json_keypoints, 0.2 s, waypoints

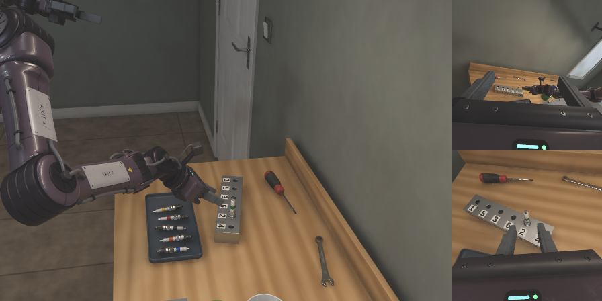R 391 -453 981, 65 -38 -66, -50 -87 0, 36. L 487 77 1343, 15 -99 -7, -89 -17 43, 110. Camera -401 -988 1673, 73 47 -50, 55 -83 3
{"right": {"points": [312.7, -407.7, 1059.4, 404.9, -429.2, 980.6, 377.0, -477.5, 980.9]}, "left": {"points": [468.2, 195.0, 1351.8, 428.8, 65.8, 1371.1, 544.2, 87.7, 1315.4]}}

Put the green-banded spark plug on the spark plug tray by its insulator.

{"right": {"points": [316.1, -409.6, 1056.1, 408.4, -431.1, 977.5, 380.5, -479.3, 977.6]}, "left": {"points": [468.3, 195.1, 1351.7, 428.9, 65.9, 1371.0, 544.4, 87.8, 1315.5]}}
